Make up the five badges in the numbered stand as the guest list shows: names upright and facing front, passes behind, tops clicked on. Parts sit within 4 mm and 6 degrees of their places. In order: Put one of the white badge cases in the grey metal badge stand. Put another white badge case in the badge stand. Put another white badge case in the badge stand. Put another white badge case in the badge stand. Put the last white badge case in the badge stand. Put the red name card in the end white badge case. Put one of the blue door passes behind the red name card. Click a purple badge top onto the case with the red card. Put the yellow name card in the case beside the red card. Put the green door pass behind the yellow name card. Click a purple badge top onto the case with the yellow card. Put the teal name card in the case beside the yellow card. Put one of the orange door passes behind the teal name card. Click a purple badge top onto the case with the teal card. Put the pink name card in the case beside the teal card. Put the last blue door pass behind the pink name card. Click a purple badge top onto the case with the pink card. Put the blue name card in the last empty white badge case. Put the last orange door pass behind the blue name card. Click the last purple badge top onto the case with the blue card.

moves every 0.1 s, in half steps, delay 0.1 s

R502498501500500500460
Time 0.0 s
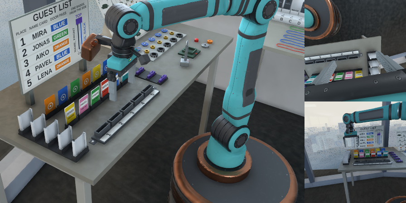C535 R482662490500600500458500409110

R500500500500490500460
R498502499500476500460
R490510498500462500460
R483518495500456500460
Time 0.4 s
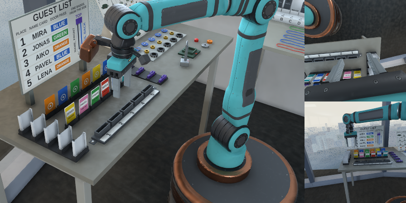C535 R481662490500600500467500406043

R471530492500452500500
R461540490500450500500
R454548486499450502500
R449552487499450502500
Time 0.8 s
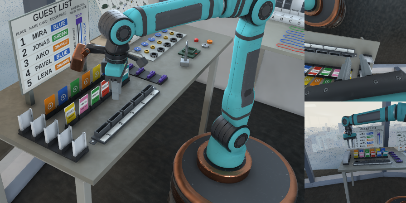C535 R476668488500600500492500400024

R449552487499450502500
R447554486500450500500
R447554486500452500500
R447554486500452500500
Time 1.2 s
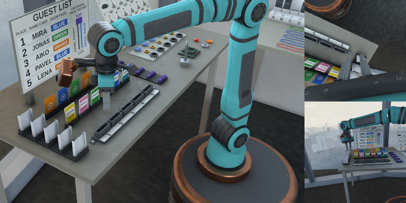C535 R467677485500600500519500402024

R447554486500452500500
R447554486499450502500
R448554484497450501500
R448554484497450501500
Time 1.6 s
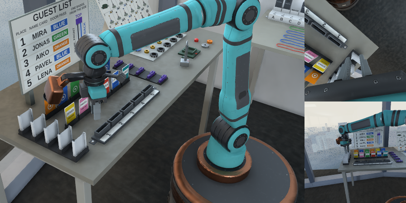C535 R459686483500600500545500410024

R449552487500450500500
R451550487500450500500
R457542488500450500500
R465536491500452500500
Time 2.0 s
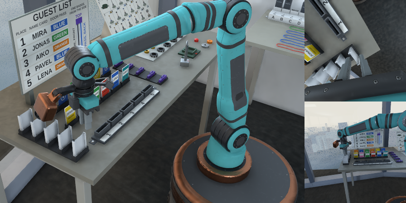C535 R451694481500600500567500426024

R475526493499452502500
R485518495499452502500
R491510496499460502500
R496504498500474500500
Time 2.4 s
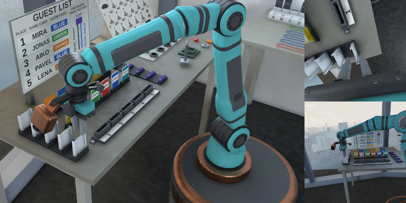C535 R447698479500600500584500445024

R500500500
hold
hold
hold
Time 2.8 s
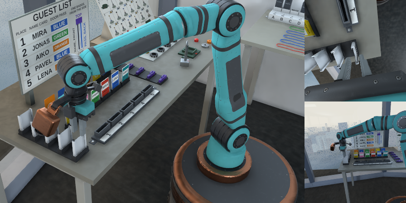C535 R447698479500600500586500450024

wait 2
R504494502
hold
R506494502
hold
R504496502
hold
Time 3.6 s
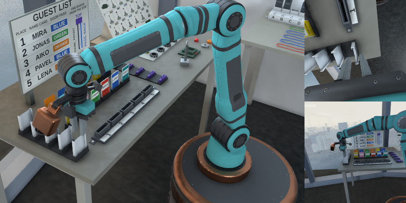C535 R447698480500600500586500450024

hold
R502506501
R502518501
R500536500
R500548500
R500546500499498502500
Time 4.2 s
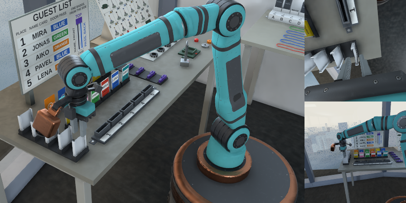C535 R447701480500600500586500450024

R500536500
R502522501
hold
hold
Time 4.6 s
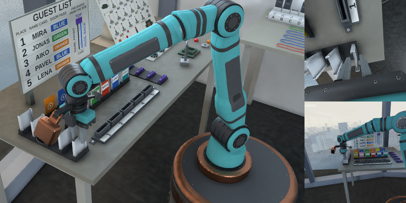C535 R447707479500600500587500450024

R502498501500500500476
hold
hold
hold
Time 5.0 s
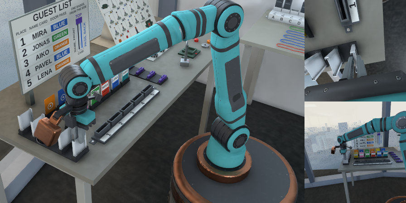C535 R447708479500600500587500450001

hold
hold
R502474501
R504452502
R506434507
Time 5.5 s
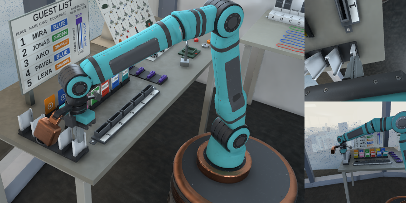C535 R447705479500600500587500450000

R514430517
R530444546
R545460576
R561480605
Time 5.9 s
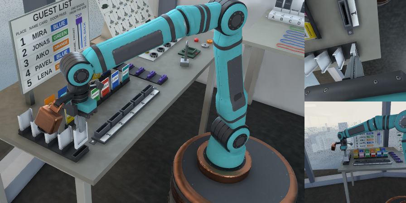C535 R450696485500600500587500450000

R570490620
R576496627
R577498629
R579500630
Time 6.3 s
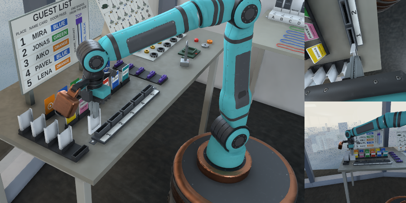C535 R460696504500600500587500450000

R579500630
R579500630
R579500630
R577500629
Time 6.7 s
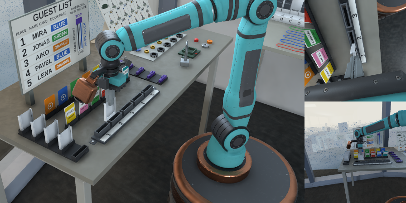C535 R472696524500600499587500450000

R576500631
R578498632
R578498632
R579498630
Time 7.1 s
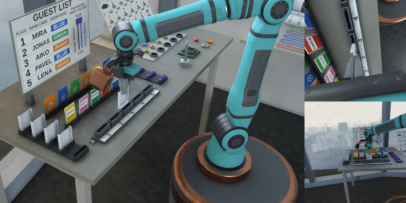C535 R483696544500600499587500450000

R577500629
R577500629
R577500629
R571500622
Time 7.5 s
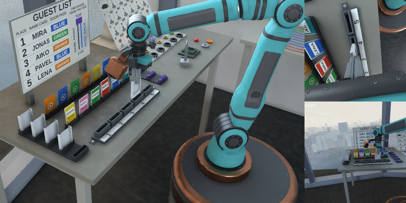C535 R494697564499600499587500450000

R566504609
R549508582
R534512556
hold
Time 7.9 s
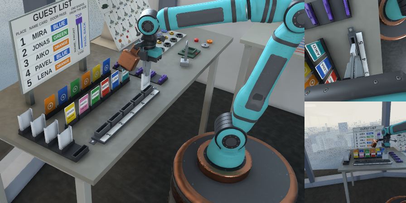C535 R503698579499600499587500450000

hold
hold
hold
R502498501
hold
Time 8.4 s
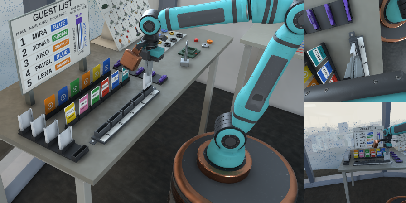C535 R504699581500600500587500450000

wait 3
R501500498
hold
hold
R500504500
R500510500
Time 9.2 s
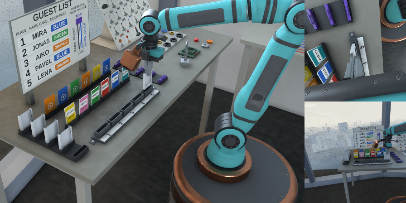C535 R503699581500600500587500450000

R500518500
R503522499
R503526499
R503530499
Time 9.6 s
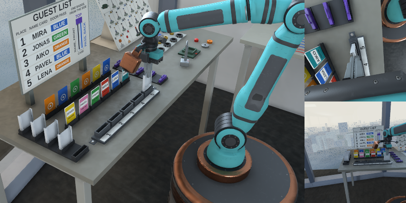C535 R503702581500600500587500450000

R500528500
R500522500
R502514501
R503506499
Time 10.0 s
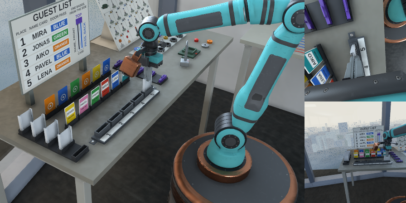C535 R503706581500600500587500450000

hold
hold
R500500500500500500524
hold
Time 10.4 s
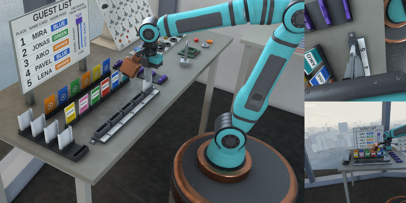C535 R503707581500600500587500450000

hold
R503498499
hold
hold
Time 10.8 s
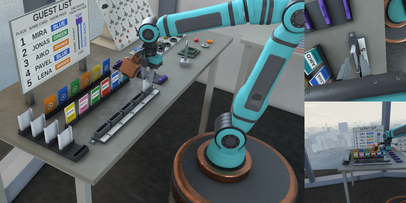C535 R503707581500600500587500450024

hold
R500474500
R499452497
R488440482
R474446460
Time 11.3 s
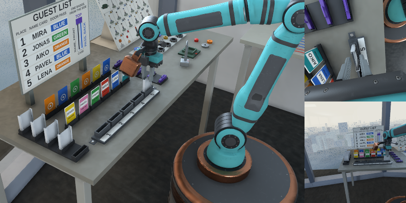C535 R503703580500600500587500450024

R448464429
R428482405
R412492386
R407498377
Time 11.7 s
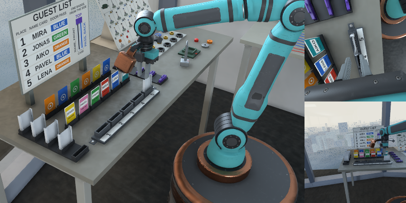C535 R495698570500600500587500450024

R405500372
R405500372
R405502372
R405502372
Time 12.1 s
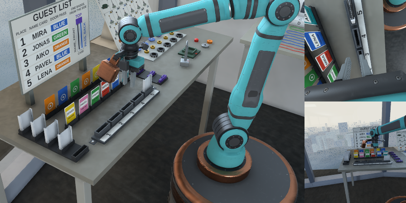C535 R481698551500600501587500450024

R403502371
R403502371
R403500371
R405500372
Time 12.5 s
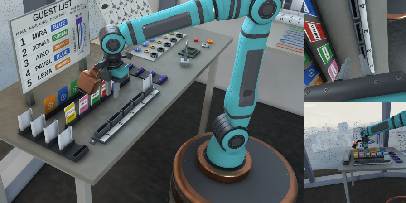C535 R466698531500600501587500450024

R404500373
R404500373
R404502373
R406502374
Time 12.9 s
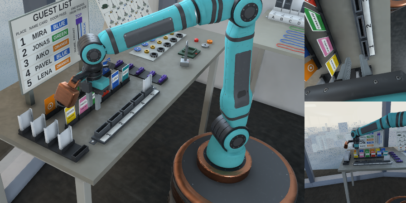C535 R451698511500600501587500450024

R410502380
R419502391
R438506416
R459508443
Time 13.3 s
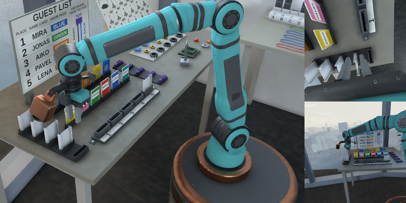C535 R437699493500600500587500450024

R480506472
R492502488
hold
R501498498
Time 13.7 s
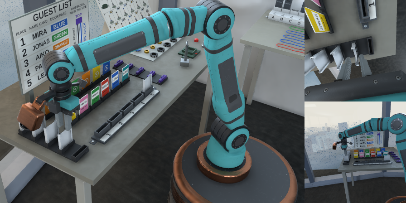C535 R433700487500600500587500450024

hold
hold
R502504501
R504512502
R504526502
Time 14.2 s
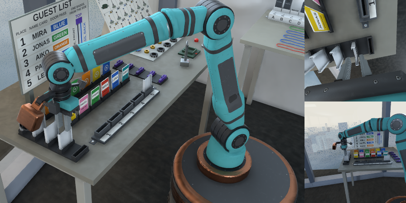C535 R433701487500600500587500450024

R504536502
R502536501
R502528501
hold
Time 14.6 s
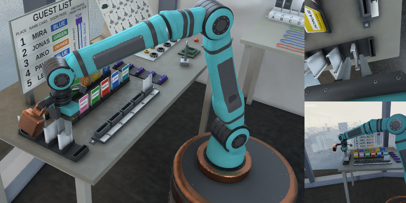C535 R433707487500600500587500450024

hold
R502500501
R502498501500500500476
hold
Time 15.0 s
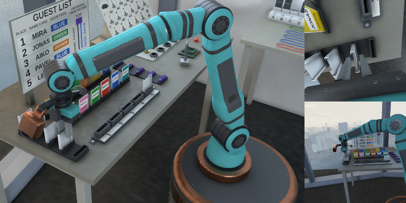C535 R433708487500600500587500450012

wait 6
R504496502
hold
hold
R502474501
R504452502
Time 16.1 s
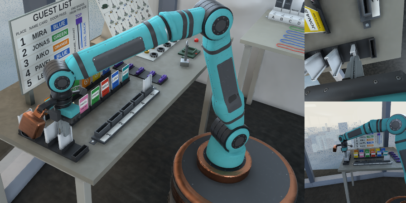C535 R433708487500600500587500450000

R508432508
R516428518
R537442545
R560462572
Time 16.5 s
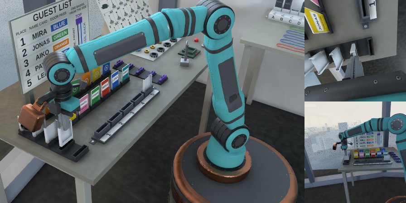C535 R434699488500600500587500450000

R580482598
R591490612
R598496617
R601500620
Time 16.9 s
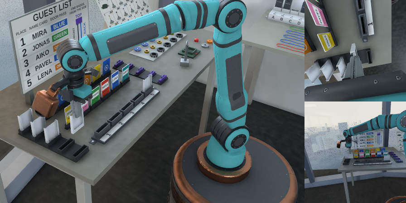C535 R446696503500600500587500450000

R601500620
R601500620
R601500620
R601500620
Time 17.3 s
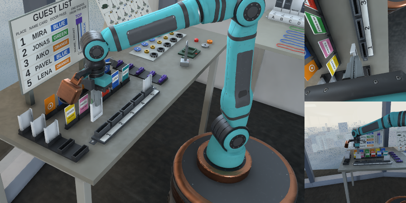C535 R460696522500600500587500450000

R601500620
R601500620
R601500620
R599500619
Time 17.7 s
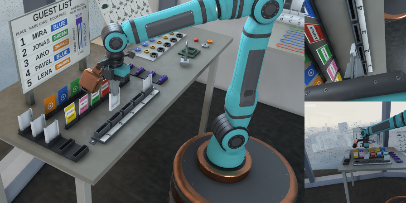C535 R475697540500600499587500450000

R595502613
R586504603
R567508577
R545510552
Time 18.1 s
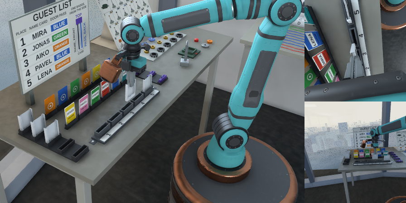C535 R489697558500600499587500450000

R523510527
R511506514
hold
hold
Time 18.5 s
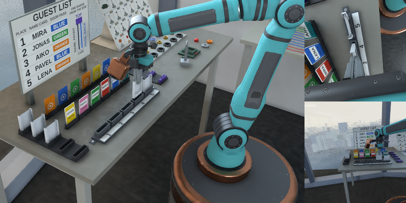C535 R493699563500600500587500450000

hold
hold
R500502500
R500508500
R500516500
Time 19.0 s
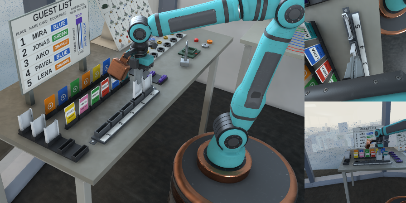C535 R493699563500600500587500450000

R502522501
R502526501
R503530499
R503528499
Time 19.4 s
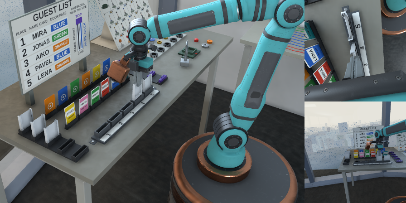C535 R493703563500600500587500450000

R503522499
R502512501
hold
hold
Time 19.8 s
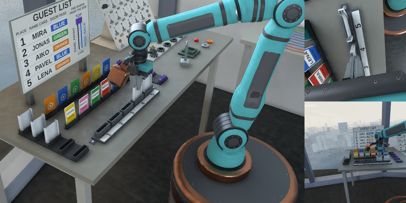C535 R493706563500600500587500450000

hold
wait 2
R503498499500500500524
hold
hold
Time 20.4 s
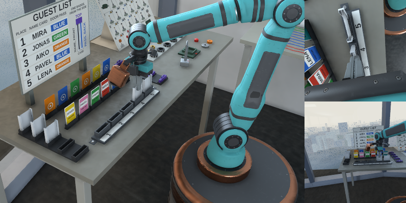C535 R493707563500600500587500450012

hold
hold
hold
hold
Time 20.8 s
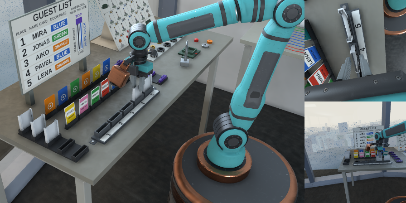C535 R493707563500600500587500450024

R502476501
R499454497
R486440487
R467444470
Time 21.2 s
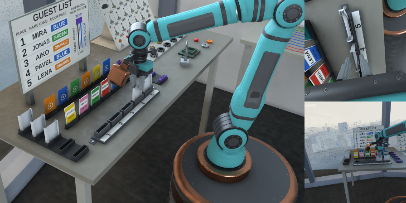C535 R493703563500600500587500450024

R441462446
R416480422
R399492406
R391498398
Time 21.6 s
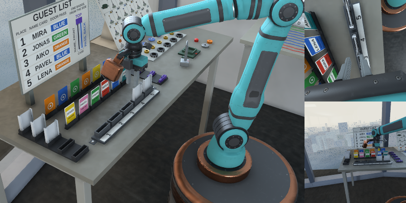C535 R484697554500600500587500450024

R390498396
R390500396
R390500396
R388500397
